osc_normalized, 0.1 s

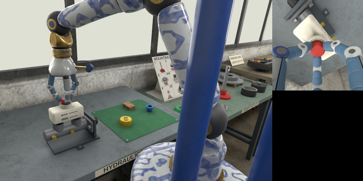R 395 329 1008, 1 0 -100, -58 82 0, 23, tips 0 -20 146, 17 10 146, -17 9 147. Camera -314 388 1315, 84 -39 -37, -40 -91 5

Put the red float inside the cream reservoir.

[0.000, 0.000, 0.000, 0.000, 0.000, 0.000, 0.88, 0.000, 0.000, 0.000, 0.000, 0.000, 0.000, 0.000, 0.000, 0.000]
